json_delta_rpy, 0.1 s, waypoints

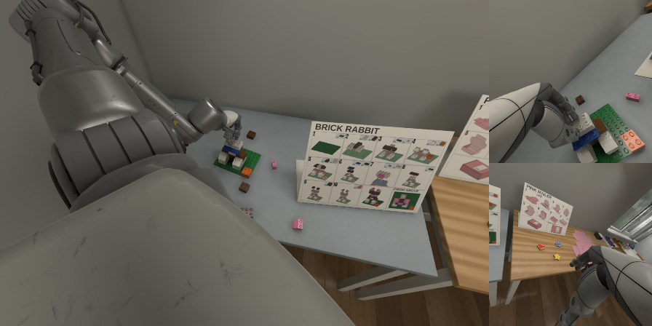R 589 -381 355, 0 0 -100, 100 -2 0, 104, tips 9 -10 133, 25 112 135, 7 113 135, -11 113 131. L 376 538 133, 0 1 -100, -86 -52 -1, 15, tips 16 -33 134, 26 -63 136, 7 -65 136, -11 -44 71. Base. Head 55 55. Camera 95 60 766, 33 47 -82, 82 -57 0

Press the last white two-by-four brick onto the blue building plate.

{"right": {"position": {"x": 0.0, "y": 0.0, "z": -0.1}, "rotation": {"roll": 0.3, "pitch": 0.0, "yaw": 0.0}}, "left": {"position": {"x": -0.6, "y": -0.3, "z": 0.0}, "rotation": {"roll": 0.4, "pitch": -0.3, "yaw": 0.0}, "grip": 0.03, "thumb": {"thumb_x": 1.5, "thumb_y": -8.2, "thumb_z": 0.0}, "index": {"index_x": -0.7, "index_y": 2.9, "index_z": -0.1}, "middle": {"middle_x": 0.0, "middle_y": 4.4, "middle_z": 0.0}, "ring": {"ring_x": 0.0, "ring_y": 0.2, "ring_z": -0.5}}, "base": {"forward": 0.1, "left": -0.2, "turn_left": 0.0}, "head": {"pan": -0.5, "tilt": 0.0}}
